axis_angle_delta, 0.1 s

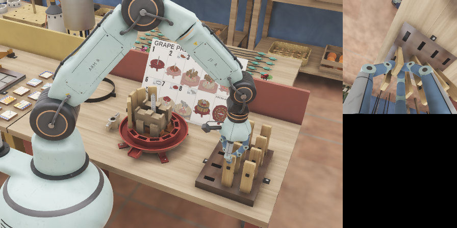R 242 -436 148, 0 0 -100, 100 0 0, 7, tips 0 -19 146, 7 5 143, -3 5 145. Base. Camera -660 -647 946, 74 35 -58, 44 -90 2

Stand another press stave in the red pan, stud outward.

position: 0.1 0.4 2.3; rotation: -0.18 -0.16 -0.97 0.3; gripper: 1.0; thumb: 0.0 2.2 -1.1; index: -2.0 -1.2 -1.5; middle: 2.2 -1.7 -2.1
base: 0.0 0.0 0.0
